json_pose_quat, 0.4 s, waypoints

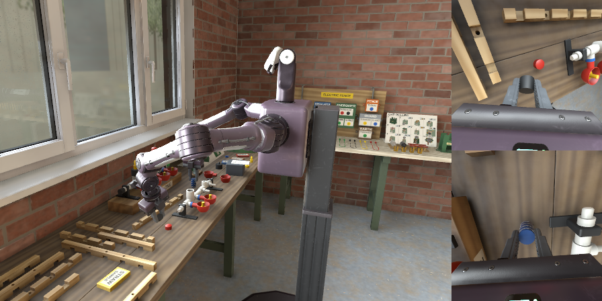R 589 -298 49, 0 0 -100, -100 -1 0, 27. L 487 259 98, 6 -42 -91, -33 -86 38, 25. Base. Camera -122 1257 692, 31 -91 -27, -95 -32 2
{"right": {"position": [0.589, -0.298, 0.049], "rotation": [0.001, -0.710, 0.704, -0.002], "gripper": 0.027}, "left": {"position": [0.487, 0.259, 0.098], "rotation": [0.207, 0.963, -0.158, 0.064], "gripper": 0.025}, "base": [0.000, 0.000, 0.000]}

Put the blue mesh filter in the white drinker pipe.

{"right": {"position": [0.586, -0.290, 0.073], "rotation": [0.001, -0.710, 0.704, -0.001], "gripper": 0.000}, "left": {"gripper": 0.000}}
